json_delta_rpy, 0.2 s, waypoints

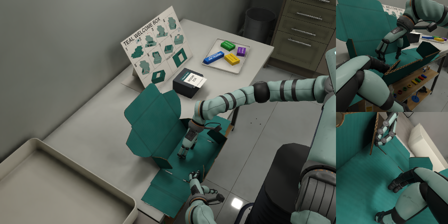R 501 96 860, 5 0 -100, 17 99 1, 49, tips 11 7 104, 17 66 105, 4 71 105. L 374 191 879, -20 -76 -61, -94 33 -11, 81, tips 12 10 103, 17 -88 105, 3 -90 105. Base. Camera 215 733 1860, 35 -58 -73, -86 -51 0

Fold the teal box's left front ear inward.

{"right": {"position": {"x": 1.2, "y": -1.2, "z": -10.0}, "rotation": {"roll": 0.5, "pitch": 0.3, "yaw": -0.2}, "grip": 0.59, "thumb": {"thumb_x": 2.0, "thumb_y": 1.9, "thumb_z": 0.8}, "index": {"index_x": 0.1, "index_y": 3.3, "index_z": 0.6}, "middle": {"middle_x": 0.0, "middle_y": 0.0, "middle_z": 0.1}}, "left": {"position": {"x": -2.1, "y": -2.3, "z": -3.2}, "rotation": {"roll": 0.0, "pitch": 0.3, "yaw": 0.0}, "grip": 0.99, "thumb": {"thumb_x": 0.1, "thumb_y": -0.1, "thumb_z": 0.0}, "index": {"index_x": 0.9, "index_y": -3.3, "index_z": -0.8}, "middle": {"middle_x": 0.0, "middle_y": 0.3, "middle_z": -0.2}}, "base": {"forward": -0.3, "left": 0.0, "turn_left": 0.0}}
